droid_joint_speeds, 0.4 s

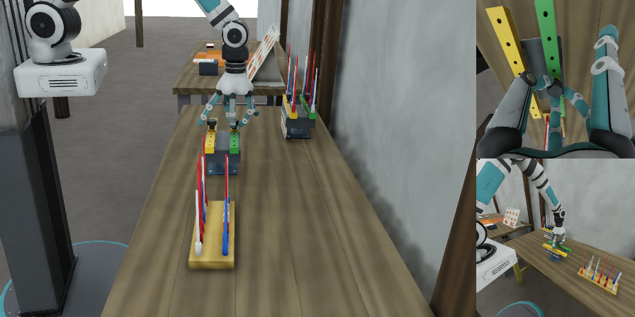R joints 15 33 108 0 39 55, 555 -132 153, 0 0 -100, 34 -94 0, 24, tips 0 -20 147, 97 -32 142, 12 16 147, -12 16 146, -96 -31 142. Torso joints 714. Base. Camera 361 -1269 561, 16 89 -42, 98 -17 2

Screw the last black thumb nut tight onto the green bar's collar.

[0.00, -0.01, 0.01, 0.00, -0.02, 1.98, 0.94, 0.000, 0.000, 0.000, 0.000, 0.000, 0.000, -0.002, 0.003, 0.000, 0.000, 0.000, 0.000, 0.000, 0.000, 0.000, 0.000, 0.000, 0.000, 0.000]
